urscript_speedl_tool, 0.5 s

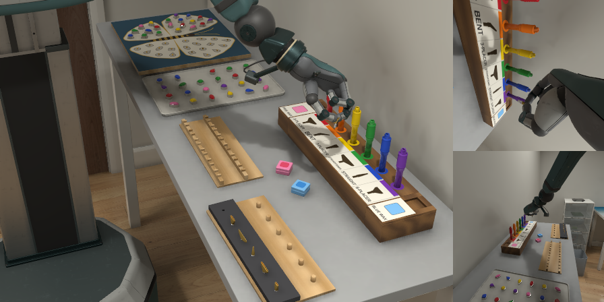R 206 592 1000, 30 60 -74, 89 12 45, 0, tips 18 37 106, 19 51 108, 6 45 63. Base. Camera 747, 0 55 84, 100 1 0

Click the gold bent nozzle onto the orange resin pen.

speedl(in_tool([0.000, 0.000, 0.000, 0.00, 0.00, 0.00]), a=5)
rq_move(255)
set_thumb([0.000, 0.000, 0.000])
set_index([0.000, 0.000, 0.000])
set_middle([0.000, 0.000, 0.000])
set_base([-0.231, 0.000, -0.002])
